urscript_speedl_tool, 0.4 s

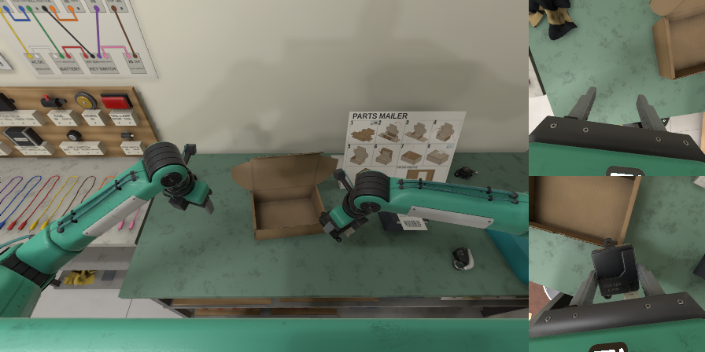R 215 606 321, -9 99 15, 85 0 53, 63. L -186 537 339, 6 99 16, 95 0 -32, 67. Base. Head 0 50. Camera 738, 0 77 64, 100 0 0

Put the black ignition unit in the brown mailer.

speedl(in_tool([0.191, -0.137, 0.027, 0.00, 0.01, -0.06]), a=5) # right
rq_move(131) # right
speedl(in_tool([0.000, -0.001, 0.000, 0.00, 0.00, 0.00]), a=5) # left
rq_move(100) # left
set_base([0.000, 0.000, 0.000])
set_head([0.00, 0.00])
